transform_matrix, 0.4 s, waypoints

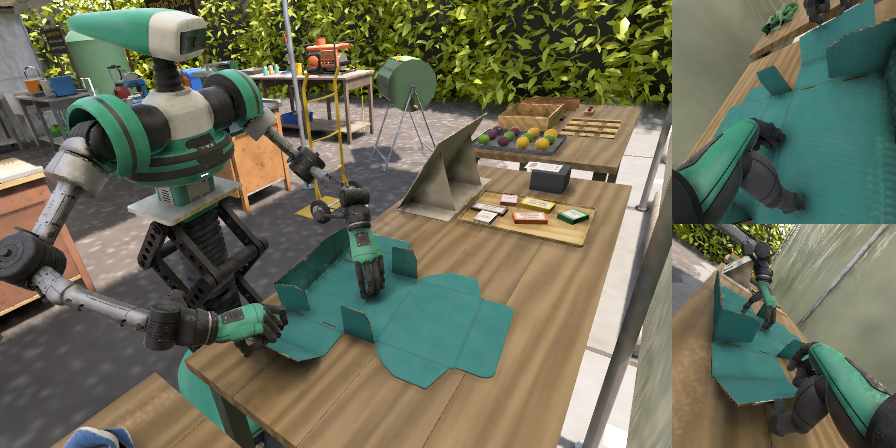R 482 -261 53, 23 36 -90, 52 74 43, 29, tips 16 17 107, 16 77 107, 6 44 74, -10 40 66, -22 39 60. L 538 32 16, 1 -1 -100, -63 78 -2, 84, tips 12 5 123, 21 -95 126, 3 -93 124, -12 -97 122, -27 -96 107. Base. Camera 944 -679 618, -49 74 -46, 86 51 -9
right matrix: -0.823 0.521 0.229 0.482 0.568 0.740 0.359 -0.261 0.017 0.425 -0.905 0.053; gripper: 0.029; thumb: 0.016 0.017 0.107; index: 0.016 0.077 0.107; middle: 0.006 0.044 0.074; ring: -0.010 0.040 0.066; little: -0.022 0.039 0.060
left matrix: -0.780 -0.626 0.014 0.538 -0.626 0.779 -0.011 0.032 -0.004 -0.018 -1.000 0.016; gripper: 0.084; thumb: 0.012 0.005 0.123; index: 0.021 -0.095 0.126; middle: 0.003 -0.093 0.124; ring: -0.012 -0.097 0.122; little: -0.027 -0.096 0.107
base: 0.000 0.000 0.000

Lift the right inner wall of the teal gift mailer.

right matrix: -0.832 0.511 0.216 0.482 0.550 0.709 0.442 -0.219 0.073 0.487 -0.870 0.105; gripper: 0.027; thumb: 0.019 0.018 0.105; middle: 0.006 0.044 0.075; ring: -0.010 0.040 0.067; little: -0.021 0.039 0.060
left matrix: -0.780 -0.626 0.004 0.536 -0.626 0.780 -0.011 0.033 0.004 -0.011 -1.000 0.006; gripper: 0.081; thumb: 0.015 0.001 0.125; middle: 0.004 -0.095 0.125; ring: -0.012 -0.096 0.122; little: -0.028 -0.098 0.106
